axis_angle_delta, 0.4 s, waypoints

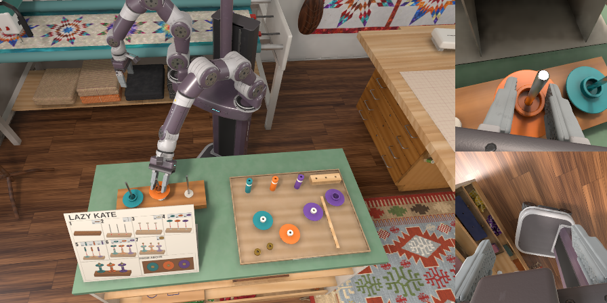R 205 -419 1030, 0 0 -100, -93 -38 0, 94. L 607 77 973, 69 16 -71, 24 -97 1, 35. Base. Camera 993 588 2021, -53 -28 -80, -50 87 2

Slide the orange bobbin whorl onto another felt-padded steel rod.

right position: 0.0 0.1 0.0; rotation: -0.73 -0.69 -0.03 0.1
left position: 0.0 -0.1 -3.9; rotation: -0.42 -0.72 -0.55 0.2; gripper: 2.5
base: 0.0 0.0 0.0
